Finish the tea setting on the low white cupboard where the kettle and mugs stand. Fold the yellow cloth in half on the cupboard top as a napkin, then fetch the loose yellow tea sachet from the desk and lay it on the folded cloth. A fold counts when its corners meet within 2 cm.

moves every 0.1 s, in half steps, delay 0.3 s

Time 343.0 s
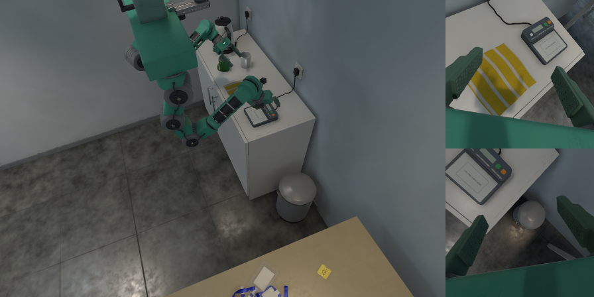C554 R532747488538585536592468477104e435752453 L495751589564565459451494413104e386734555

hold
B500504500
B501516502
B502532503
B502546505
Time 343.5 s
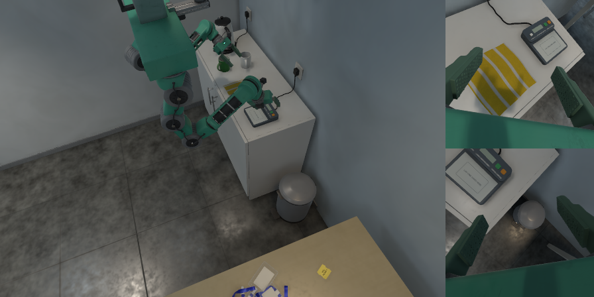C554 R532747488538585536592468477104e435752453 L495751589564565459451494413104e385734556

B502556506
B503561506
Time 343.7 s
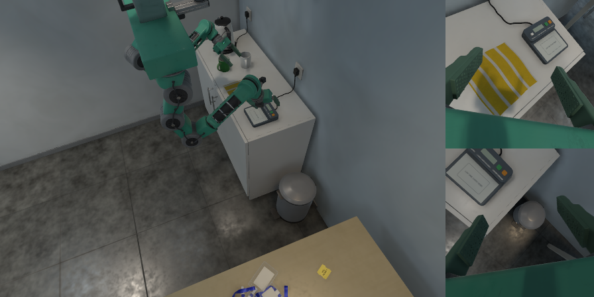C554 R531747494538585536592468478104e433752459 L493751594564565459451494413104e384734561

B503561506
B503554505
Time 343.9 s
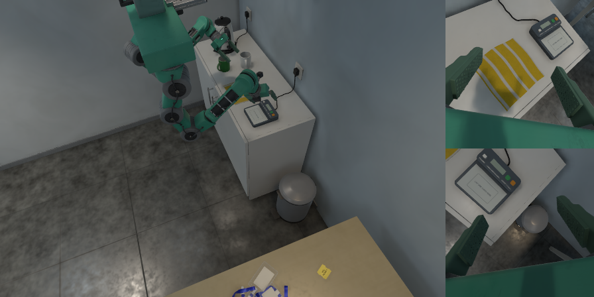C554 R527747506538585537592469478104e430752469 L489750606564565460452494413104e380734571

B502544505
B501531503
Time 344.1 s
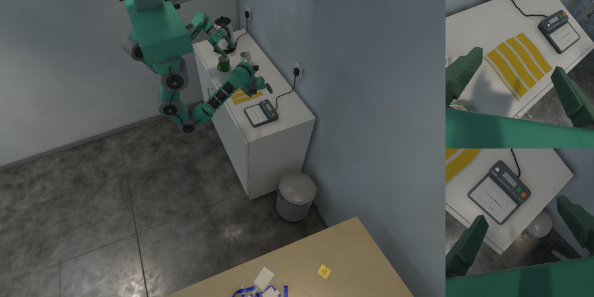C554 R523747520537585537593469479104e427752482 L484750620565565461452494412104e376734583

B501515502
hold
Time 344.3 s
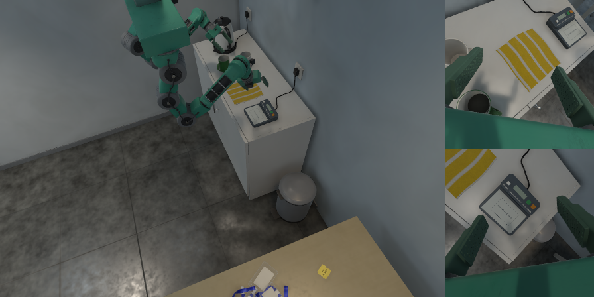C554 R521747528537585537593469480104e425752487 L481750628565565461453494412104e374734588

hold
hold
